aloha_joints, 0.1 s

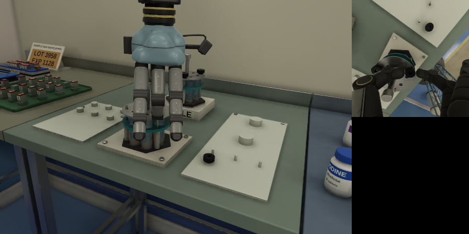R joints 12 83 -31 116 117 35 25, 382 -321 93, 0 0 -100, -96 -28 0, 26, tips 0 -25 158, 30 124 158, 0 23 160, -30 124 158. Torso joints 953. Camera -119 -462 295, 91 18 -37, 21 -98 4
[0.212, 1.448, -0.544, 2.027, 2.041, 0.618, 0.441, 0.17, 0.000, -0.025, 0.158, 0.030, 0.124, 0.158, 0.000, 0.023, 0.160, -0.030, 0.124, 0.158, 0.953]

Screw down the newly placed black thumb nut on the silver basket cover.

[0.215, 1.447, -0.542, 2.026, 2.041, 0.615, 0.448, 0.13, 0.000, -0.021, 0.158, 0.030, 0.125, 0.157, 0.000, 0.019, 0.160, -0.030, 0.124, 0.157, 0.953]
